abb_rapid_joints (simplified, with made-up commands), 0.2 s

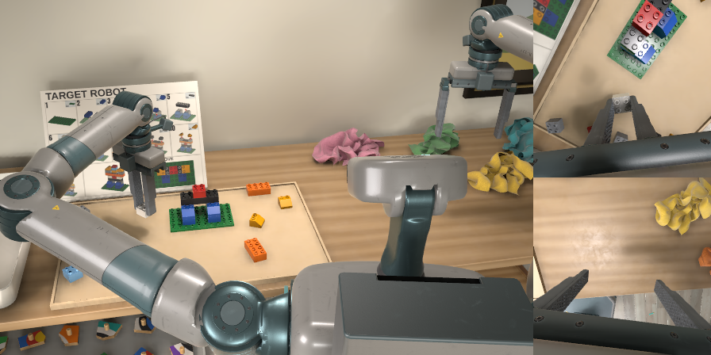R joints 134 29 -121 71 -53 97 -146, 654 -260 260, 0 0 -100, 0 -100 0, 128. L joints 122 68 -112 95 102 -97 -8, 555 507 82, 0 0 -100, -56 -83 0, 30. Torso joints 446. Base. Camera -571 167 859, 85 3 -52, 5 -100 1
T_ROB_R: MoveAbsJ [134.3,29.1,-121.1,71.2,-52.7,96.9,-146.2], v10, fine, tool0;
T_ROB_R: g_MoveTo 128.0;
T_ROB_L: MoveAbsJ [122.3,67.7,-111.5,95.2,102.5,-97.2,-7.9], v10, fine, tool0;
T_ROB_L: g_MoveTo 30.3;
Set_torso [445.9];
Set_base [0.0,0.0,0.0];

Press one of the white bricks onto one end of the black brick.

T_ROB_L: MoveAbsJ [121.3,60.4,-108.4,90.5,105.1,-98.8,-24.6], v300, fine, tool0;
T_ROB_L: g_MoveTo 0.2;
Set_base [-0.2,0.0,0.0];
